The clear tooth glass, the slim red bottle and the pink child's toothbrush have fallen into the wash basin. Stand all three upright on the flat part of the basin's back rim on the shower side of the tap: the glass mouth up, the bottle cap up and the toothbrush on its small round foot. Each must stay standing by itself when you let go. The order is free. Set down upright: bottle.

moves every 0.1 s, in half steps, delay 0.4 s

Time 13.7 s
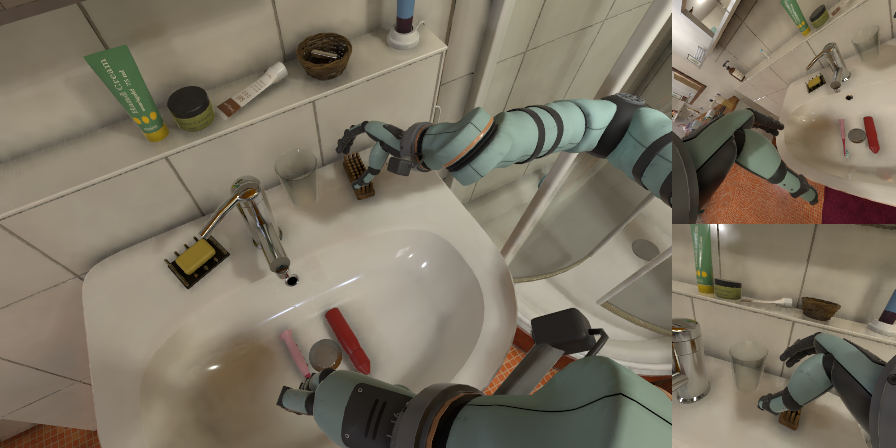C558 R494615347440580495467481593055t513506605i518574605m503574605e593609355 L495584256500600500594500467080t513510603i518411604m503410605e518521175

R507516446521470488500t500509499i500493499m500496499
R504520446520470486500t500497500i500501500m500499500
R501524443519470488500
R498528443520470489500
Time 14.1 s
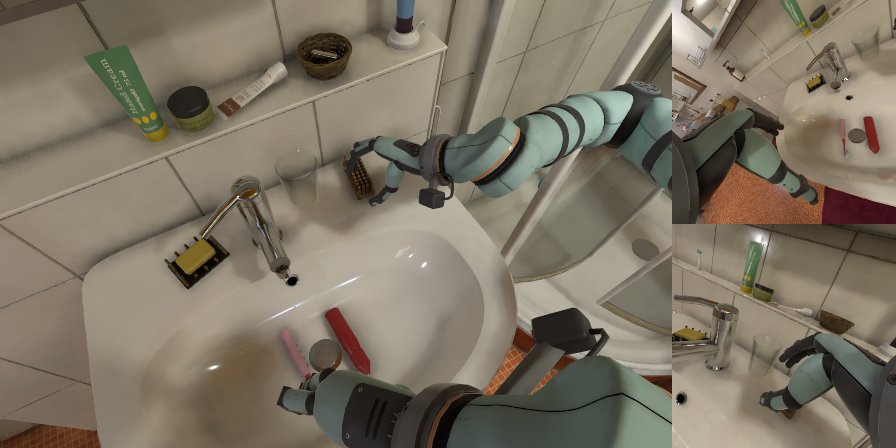C558 R499616337448585495445471579045t513512604i518569605m503571605e597606357 L495584256500600500594500467080t513510603i518411604m503410605e518521175

R497532442520470489500
R494536442520470489500
R491538442520470489500e466516488
R490538443519470488500e465514486
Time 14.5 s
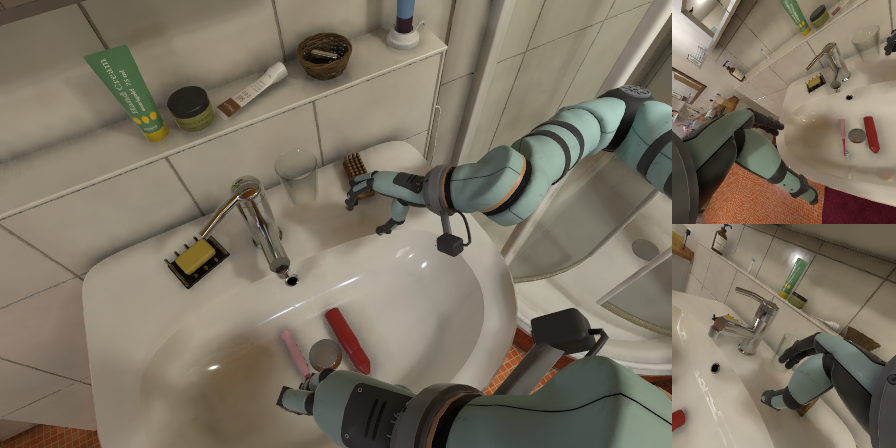C558 R499622326457590498427466559045t513511604i518569605m503569605e595607356 L495584256500600500594500467080t513510603i518411604m503410605e518521175

R489538445519470488500e465518484
R488540447520472489500e466518482
R488542450520472489500
R488540453520470489500
